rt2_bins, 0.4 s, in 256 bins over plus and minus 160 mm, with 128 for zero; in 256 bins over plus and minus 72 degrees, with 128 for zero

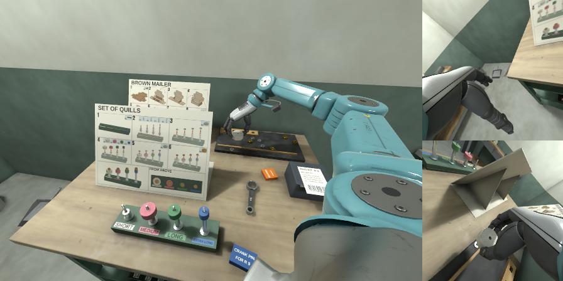R 468 -543 934, 1 -1 -100, 63 77 0, 42, tips 15 17 124, 24 74 125, 7 74 125. L 516 235 1001, 0 0 -100, -100 0 0, 96, tips 15 12 123, 21 -106 124, 4 -106 125. Base. Head -46 36. Camera 157 -63 1310, 56 -58 -59, -72 -70 0

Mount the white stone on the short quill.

0 83 191 136 128 128 169 181 128 128 128 128 128 128 128 128 128 128 128 128 128 128 128 0 128 128 128 128 128 128 128 128 128 128 128 128 128 128
